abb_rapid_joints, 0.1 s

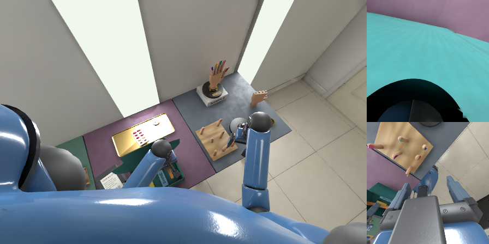R joints -6 1 114 0 -115 6, 426 -178 210, 0 0 -100, 0 -100 0, 94. L joints -19 -22 117 2 -96 60, 279 139 112, -4 -3 -100, 65 -76 -1, 13. Torso joints 834. Base. Camera 96 15 942, 47 11 -88, 23 -97 0
T_ROB_R: MoveAbsJ [-6.3,0.9,113.7,0.0,-114.5,6.3], vmax, fine, tool0;
T_ROB_R: g_MoveTo 94.0;
T_ROB_L: MoveAbsJ [-19.2,-22.0,116.6,2.1,-96.1,59.8], vmax, fine, tool0;
T_ROB_L: g_MoveTo 13.5;
Set_torso [833.8];
Set_base [0.0,0.0,0.0];

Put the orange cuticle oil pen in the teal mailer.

T_ROB_R: MoveAbsJ [-6.3,1.0,113.5,0.0,-114.5,6.3], vmax, fine, tool0;
T_ROB_L: MoveAbsJ [-18.9,-21.9,116.4,2.3,-96.1,59.5], vmax, fine, tool0;
T_ROB_L: g_MoveTo 11.3;
Set_base [-0.2,-0.2,0.0];
